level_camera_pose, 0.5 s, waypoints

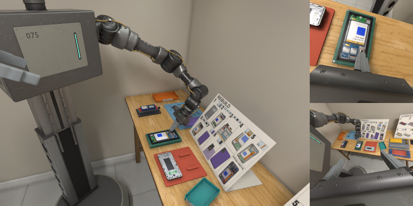R -274 129 353, 60 57 56, 67 3 -74, 110. L 116 674 836, -55 82 -17, -31 0 95, 0. Base. Camera 719, 1 51 86, 100 -2 0
R432532338560557556567503426110 L529669459445582483469500595000 B500500500

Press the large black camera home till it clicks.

L530661461447584487477501597020
